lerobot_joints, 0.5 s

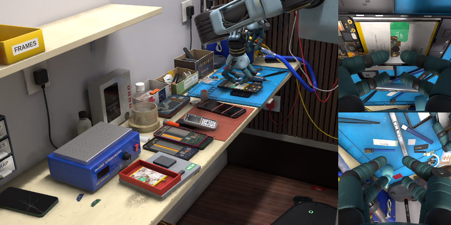R joints 67 42 -79 106 63 -88 -12, 481 -155 133, 16 -4 -99, 26 96 0, 21, tips 19 -19 131, 19 19 131, -19 19 131, -19 -19 132. L joints 64 12 -96 79 -113 63 85, 445 -46 15, 5 -20 -98, 97 23 0, 13, tips 18 15 109, 19 -15 109, -19 -15 109, -19 15 109. Torso joints 695. Base. Camera -528 1255 645, 66 -62 -42, -70 -71 -5
{"right_j1.pos": 66.7, "right_j2.pos": 42.5, "right_j3.pos": -79.0, "right_j4.pos": 106.2, "right_j5.pos": 62.5, "right_j6.pos": -87.6, "right_j7.pos": -12.3, "right_grip.pos": 19, "right_thumb_x.pos": 18.6, "right_thumb_y.pos": -18.8, "right_thumb_z.pos": 131.5, "right_index_x.pos": 18.6, "right_index_y.pos": 18.9, "right_index_z.pos": 131.2, "right_middle_x.pos": -18.6, "right_middle_y.pos": 19.2, "right_middle_z.pos": 131.4, "right_ring_x.pos": -18.6, "right_ring_y.pos": -18.7, "right_ring_z.pos": 131.5, "left_j1.pos": 64.2, "left_j2.pos": 12.1, "left_j3.pos": -95.9, "left_j4.pos": 79.4, "left_j5.pos": -112.7, "left_j6.pos": 63.0, "left_j7.pos": 84.7, "left_grip.pos": 12, "left_thumb_x.pos": 18.4, "left_thumb_y.pos": 14.6, "left_thumb_z.pos": 109.4, "left_index_x.pos": 18.6, "left_index_y.pos": -14.6, "left_index_z.pos": 109.1, "left_middle_x.pos": -18.6, "left_middle_y.pos": -14.9, "left_middle_z.pos": 109.3, "left_ring_x.pos": -18.6, "left_ring_y.pos": 14.9, "left_ring_z.pos": 109.2, "t1.pos": 695.5, "forward.pos": 0.0, "left.pos": 0.0, "turn_left.pos": 0.0}

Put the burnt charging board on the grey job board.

{"right_j1.pos": 66.7, "right_j2.pos": 42.4, "right_j3.pos": -79.0, "right_j4.pos": 106.0, "right_j5.pos": 62.6, "right_j6.pos": -87.6, "right_j7.pos": -12.4, "right_grip.pos": 19, "right_thumb_x.pos": 18.6, "right_thumb_y.pos": -18.8, "right_thumb_z.pos": 131.5, "right_index_x.pos": 18.6, "right_index_y.pos": 18.9, "right_index_z.pos": 131.2, "right_middle_x.pos": -18.6, "right_middle_y.pos": 19.3, "right_middle_z.pos": 131.3, "right_ring_x.pos": -18.6, "right_ring_y.pos": -18.8, "right_ring_z.pos": 131.5, "left_j1.pos": 63.9, "left_j2.pos": 12.0, "left_j3.pos": -96.0, "left_j4.pos": 78.9, "left_j5.pos": -112.8, "left_j6.pos": 62.8, "left_j7.pos": 84.5, "left_grip.pos": 5, "left_thumb_x.pos": 18.3, "left_thumb_y.pos": 10.9, "left_thumb_z.pos": 109.6, "left_index_x.pos": 18.6, "left_index_y.pos": -10.3, "left_index_z.pos": 109.3, "left_middle_x.pos": -18.6, "left_middle_y.pos": -9.9, "left_middle_z.pos": 109.3, "left_ring_x.pos": -18.6, "left_ring_y.pos": 9.9, "left_ring_z.pos": 109.2, "t1.pos": 695.3, "forward.pos": -0.1, "left.pos": -0.1, "turn_left.pos": 0.0}
